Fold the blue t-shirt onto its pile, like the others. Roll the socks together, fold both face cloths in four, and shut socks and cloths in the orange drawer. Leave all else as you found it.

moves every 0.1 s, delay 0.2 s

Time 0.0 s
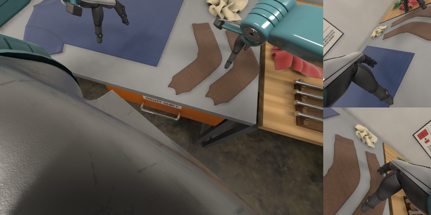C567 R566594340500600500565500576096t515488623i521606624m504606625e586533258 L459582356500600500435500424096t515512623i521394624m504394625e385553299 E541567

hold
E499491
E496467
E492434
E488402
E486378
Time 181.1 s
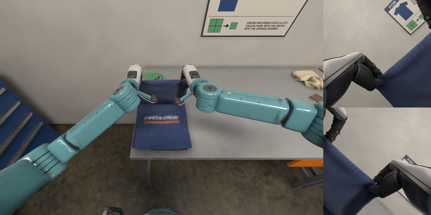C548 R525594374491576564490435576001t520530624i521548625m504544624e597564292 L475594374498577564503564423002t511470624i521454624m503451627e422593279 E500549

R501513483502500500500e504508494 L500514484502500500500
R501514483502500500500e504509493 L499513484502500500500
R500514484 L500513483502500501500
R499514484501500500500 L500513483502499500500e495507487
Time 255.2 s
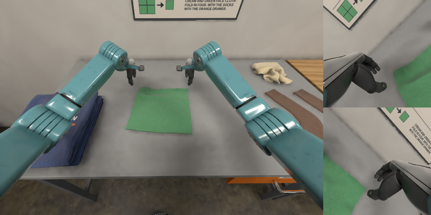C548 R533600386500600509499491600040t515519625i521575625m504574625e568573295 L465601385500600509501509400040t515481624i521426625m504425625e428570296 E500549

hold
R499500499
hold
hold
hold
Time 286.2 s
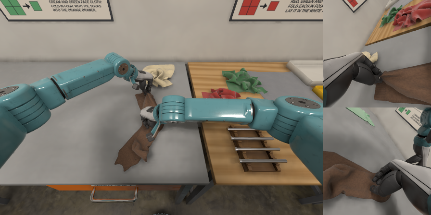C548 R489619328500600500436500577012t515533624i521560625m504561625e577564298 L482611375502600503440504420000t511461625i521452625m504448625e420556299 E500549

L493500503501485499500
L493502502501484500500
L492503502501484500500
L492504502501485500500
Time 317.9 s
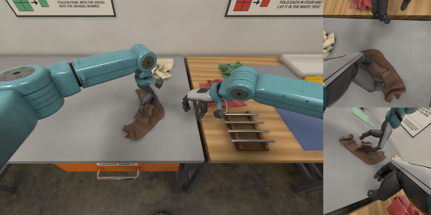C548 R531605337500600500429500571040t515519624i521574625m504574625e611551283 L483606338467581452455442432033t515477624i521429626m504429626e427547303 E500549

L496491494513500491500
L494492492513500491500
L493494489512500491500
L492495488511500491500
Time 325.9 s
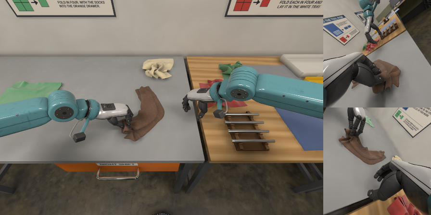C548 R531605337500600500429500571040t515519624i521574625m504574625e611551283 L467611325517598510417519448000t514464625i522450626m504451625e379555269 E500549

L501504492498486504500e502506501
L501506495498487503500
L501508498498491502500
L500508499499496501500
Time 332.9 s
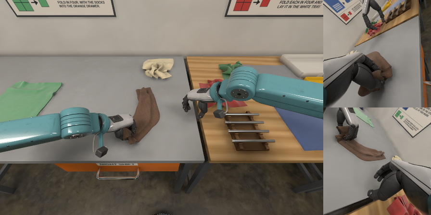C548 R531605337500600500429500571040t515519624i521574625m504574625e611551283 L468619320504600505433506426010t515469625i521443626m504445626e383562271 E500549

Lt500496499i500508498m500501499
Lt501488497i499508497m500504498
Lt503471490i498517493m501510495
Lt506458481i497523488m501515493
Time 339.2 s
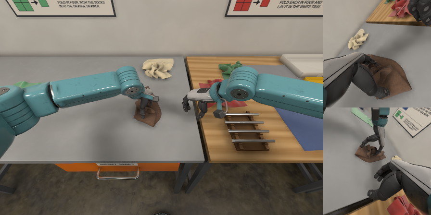C548 R531605337500600500429500571040t515519624i521574625m504574625e611551283 L483616350497599487481486403073t515497624i521409625m504409625e415557297 E500549

L501500504504498499500
L501500504504498499500
L500500504504498500500
L500500504503497500500
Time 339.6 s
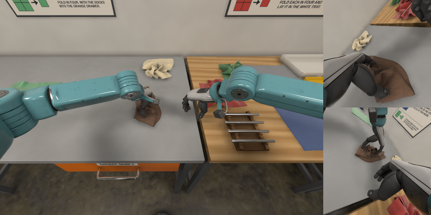C548 R531605337500600500429500571040t515519624i521574625m504574625e611551283 L483616352499600493483493402072t515497624i521410625m504409625e415558297 E500549

L500500504502497500500
L500500505502498500500
L500500504502498500500
L500500504502498499500
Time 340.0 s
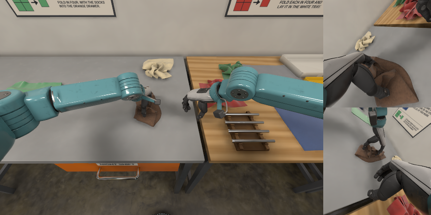C548 R531605337500600500429500571040t515519624i521574625m504574625e611551283 L483616354499600497487497401072t515497624i521410625m504409625e415559297 E500549

L500501504502498499500
L500501505502498500500
L500500504501498500500
L499500504501498500500
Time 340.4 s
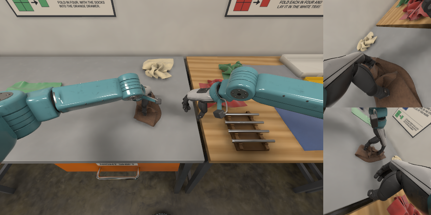C548 R531605337500600500429500571040t515519624i521574625m504574625e611551283 L483616356500600500490500401072t515497624i521410625m504409625e416559297 E500549

L500500503501498500500
hold
L500500500
hold
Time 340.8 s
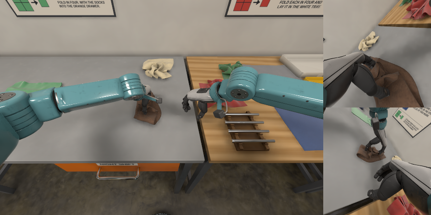C548 R531605337500600500429500571040t515519624i521574625m504574625e611551283 L483616357500600502493502400072t515497624i521410625m504409625e417560297 E500549

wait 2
L500496502501500500500
L500492504
L500488503502500500500e498492502
L500485501503501500500e496491502
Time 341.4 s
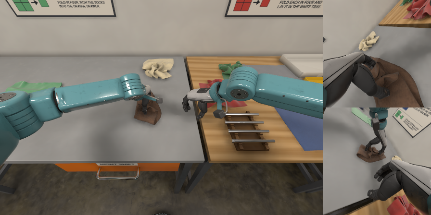C548 R531605337500600500429500571040t515519624i521574625m504574625e611551283 L483615358500600502493502400072t515497624i521410625m504409625e417559297 E500549

L500483498504502500500e493492500
L500484495504503499500
L500487494504503499500
L500491495503502500500
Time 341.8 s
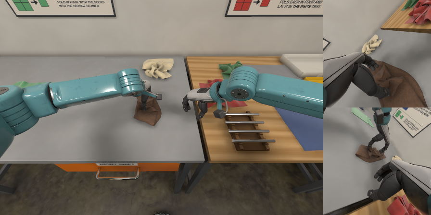C548 R531605337500600500429500571040t515519624i521574625m504574625e611551283 L483608357500600507491507401072t515497624i521410625m504409625e414555297 E500549

L500496497
hold
hold
hold
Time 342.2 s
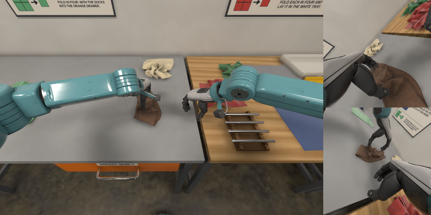C548 R531605337500600500429500571040t515519624i521574625m504574625e611551283 L483605356501599510489510401072t515497624i521410625m504409625e412555297 E500549

hold
L500499493503503499500t500493500i500506500m500505500
L499498485505505499500t500487500i500511500m500511500
L498498478508507499500t500488500i500512500m500512500
L497499474510509498500t500495500i500503500m500501500
L497504472510510497500t501483498i500510499m500504499
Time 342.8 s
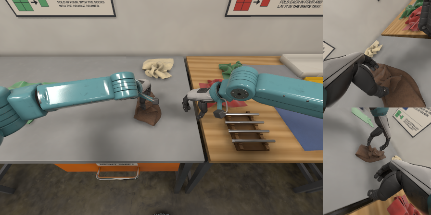C548 R531605337500600500429500571040t515519624i521574625m504574625e611551283 L483604352503599516484516403056t515488624i521418625m504417625e408556294 E500549

L497508474510510497500t500498500i500502500m500503500e478509483
L497511480508508498500t501492499i500508499m500506499
L498510487505506498500t500506501i500498500m500502500
L499507494
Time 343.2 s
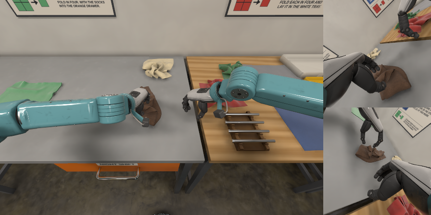C548 R531605337500600500429500571040t515519624i521574625m504574625e611551283 L482606341509595530471531409040t515478624i521425625m504422625e399560287 E500549

L499503498501501500500i500496501
hold
hold
L500503501498500500500
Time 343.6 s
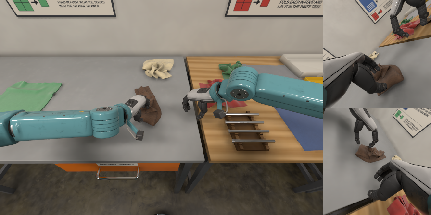C548 R531605337500600500429500571040t515519624i521574625m504574625e611551283 L482609339511594533468535412044t515482624i521423625m504423625e397562285 E500549

L500507501496501501500
L501511502494501502500
L501514502492501503500
L501515502490501504500
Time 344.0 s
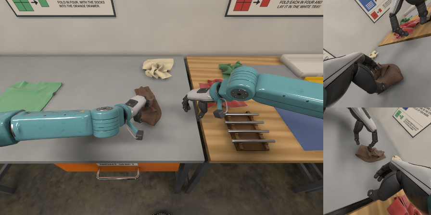C548 R531605337500600500429500571040t515519624i521574625m504574625e611551283 L482611339511595529467531411045t515483624i521423626m504423625e398562286 E500549

L501515502490501504500
L501512502492500503500
L500508501494500502500
L500504501
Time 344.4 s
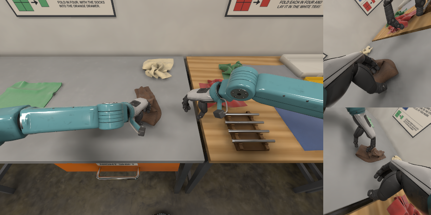C548 R531605337500600500429500571040t515519624i521574625m504574625e611551283 L482617340506599516465517408045t515483624i521423626m504423625e401561289 E500549

hold
hold
Lt500497500i501503500m500502501
Lt500494500i500505500m500504501
L500502500501500500500i500505500m500504500
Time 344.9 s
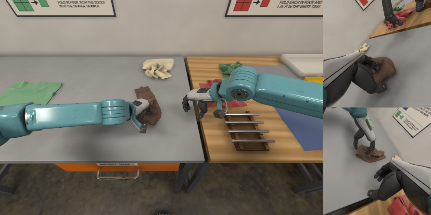C548 R531605337500600500429500571040t515519624i521574625m504574625e611551284 L482618340505599512465513407043t515482624i521424625m504424625e402561289 E500549

L499502500502500500500t500495500i500506500m500505500
L499502499502500499500t500496500i500506500m500505500
L499502498502500499500t500496500i500506500m500505500
L499502498503500499500t500496500i500507500m500505500e498501498
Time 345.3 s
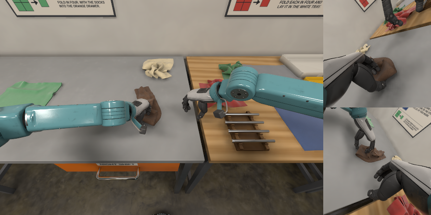C548 R531605337500600500429500571040t515519624i521574625m504574625e611551283 L482618340505599514465515408033t515476624i521428626m504429625e401561289 E500549

L499503498503500499500t500496500i500507500m500505500
L499502498503500498500t500496500i500508499m500505500
L499502498503500498500t500496500i500508499m500506500
L499503498504500499500t500496500i500508499m500506500
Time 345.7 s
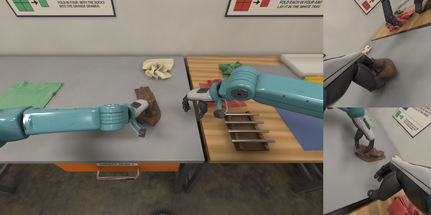C548 R531605337500600500429500571040t515519624i521574625m504574625e611551283 L482618340508598520465521409022t516472624i521435626m504434626e400562288 E500549

L500503498504500499500t500496500m500506500
L499503498504500498500t500495500i500506500m500506500
L499503498504500498500t500495500i500506500m500507499
L499503498505500498500t500494500i500507500m500508499
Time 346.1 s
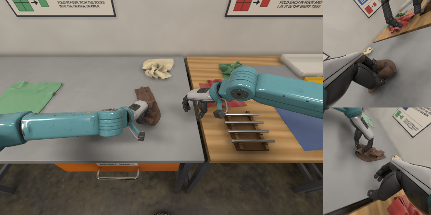C548 R531605337500600500429500571040t515519624i521574625m504574625e611551283 L482618340510596526465527410012t515468625i521442626m504439626e399564286 E500549

L499504498505500498500t500494500i500508499m500503499
L499504498505500498500t500493500i500509498
L499505499504500498500t500495499i500507498m501503499
L500505500t501482494i498515495m501509497
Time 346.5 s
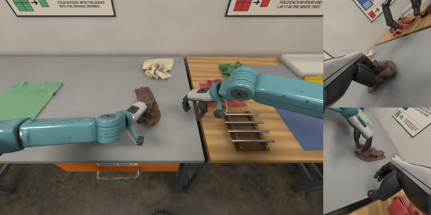C548 R531605337500600500429500571040t515519624i521574625m504574625e611551284 L482618340513594533466535413005t515464626i522446627m503442626e397567284 E500549

L500505500501499500500t503468485i496524489m501514494
Lt505458477i495531484m501517492
Lm501516492
hold
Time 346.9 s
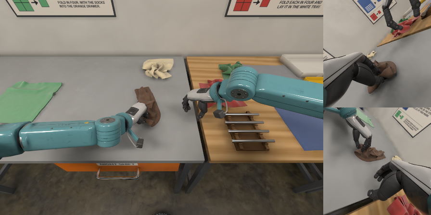C548 R531605337500600500429500571040t515519624i521574625m504574625e611551284 L482618340513593535467538413001t516463625i522448626m504446626e397568283 E500549

Lt505458477m500515492
L500502500498500501500t505457477i495530484m500516492
L500499501496499501500
L500494502493498502500
L501489502490497503500t505456476
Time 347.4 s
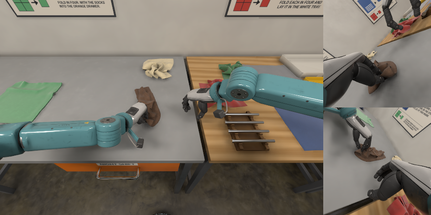C548 R531605337500600500429500571040t515519624i521574625m504574625e611551284 L482618340513593534467536413001t516464626i522449626m507447626e398567284 E500549

L501487502489496504500e509481515
L501487503489495504500
L502488504488494503500
L502488505488493503500
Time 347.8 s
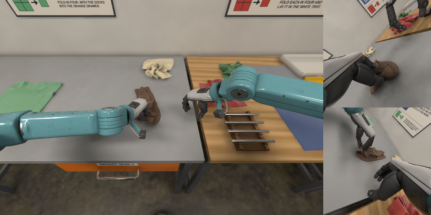C548 R531605337500600500429500571040t515519624i521574625m504574625e611551283 L482614340507598521470522407001t516464626i522449626m507448626e401561289 E500549

L502490506488492503500
L501491508488492503500
L501494508488492503500
L501496508488492502500
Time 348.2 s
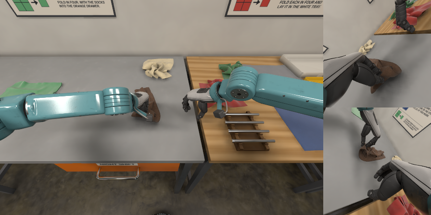C548 R531605337500600500429500571040t515519624i521574625m504574625e611551283 L482609342502600504480504402001t516464626i522450626m507448626e407556294 E500549

L500498508488492502500
L500500509489491501500
L500501510489491501500
L500502511489490501500
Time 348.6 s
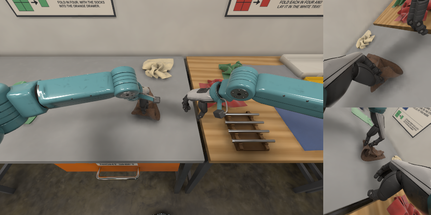C548 R531605337500600500429500571040t515519624i521574625m504574625e611551283 L482608344499599486492486401001t515464626i522450626m507448626e414554298 E500549

L500501510491491500500e515495506
L500501508493494500500
L500501505496497500500
L500501502
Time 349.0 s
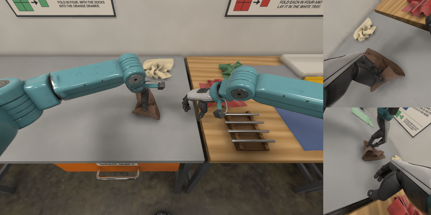C548 R531605337500600500429500571040t515519624i521574625m504574625e611551283 L482608348502596472505472404001t515465626i522450626m507448626e420552300 E500549

L500501500500499500500
hold
hold
L500501503499500500500
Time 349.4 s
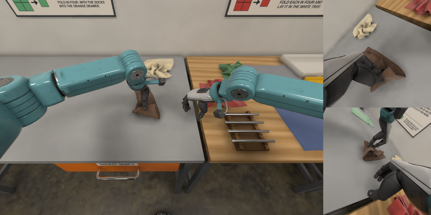C548 R531605337500600500429500571040t515519624i521574625m504574625e611551283 L483609349502595469507469405001t515465626i522450626m507448626e421552300 E500549

L499501506497499500500
L499502509495497500500
L499504511494497499500
L499505511494497499500
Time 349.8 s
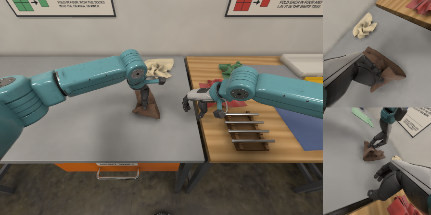C548 R531605337500600500429500571040t515519624i521574625m504574625e611551283 L482609350503594467508466406001t515465626i522450626m507448626e423552301 E500549

L499505511495497500500
L499506510496498500500
L499507509496499499500
L499506507497499499500
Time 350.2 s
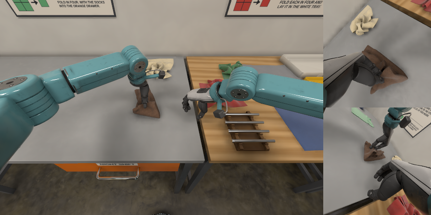C548 R531605337500600500429500571040t515519624i521574625m504574625e611551283 L482611355505591459512459410001t515465626i522450626m507448626e429553302 E500549

L499504505498499500500
L499502502
hold
hold
